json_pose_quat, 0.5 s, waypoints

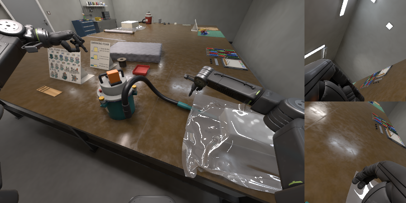R 667 -255 162, 9 14 -98, 84 -54 0, 64, tips 13 1 105, 20 77 105, 6 77 105, -8 34 56, -18 33 50. L 641 313 419, 34 -55 -76, -40 65 -64, 0, tips 18 -37 68, 15 -40 104, 5 -37 62, -9 -34 56, -19 -33 50. Base. Head 0 43. Camera 140 6 568, 73 0 -69, 0 -100 0
{"right": {"position": [0.667, -0.255, 0.162], "rotation": [0.041, -0.875, -0.476, -0.076], "gripper": 0.064, "thumb": [0.013, 0.001, 0.105], "index": [0.020, 0.077, 0.105], "middle": [0.006, 0.077, 0.105], "ring": [-0.008, 0.034, 0.056], "little": [-0.018, 0.033, 0.050]}, "left": {"position": [0.641, 0.313, 0.419], "rotation": [0.092, -0.257, 0.903, -0.330], "gripper": 0.000, "thumb": [0.018, -0.037, 0.068], "index": [0.015, -0.040, 0.104], "middle": [0.005, -0.037, 0.062], "ring": [-0.009, -0.034, 0.056], "little": [-0.019, -0.033, 0.050]}, "base": [0.000, 0.000, 0.000], "head": [0.000, 0.750]}

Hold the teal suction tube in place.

{"right": {"position": [0.665, -0.258, 0.162], "rotation": [0.042, -0.875, -0.476, -0.078], "index": [0.020, 0.078, 0.105], "middle": [0.006, 0.078, 0.105]}, "left": {"position": [0.639, 0.309, 0.421], "rotation": [0.093, -0.257, 0.904, -0.329], "index": [0.014, -0.040, 0.105], "middle": [0.005, -0.036, 0.063], "little": [-0.019, -0.032, 0.050]}, "base": [0.006, 0.009, 0.012], "head": [0.003, 0.750]}
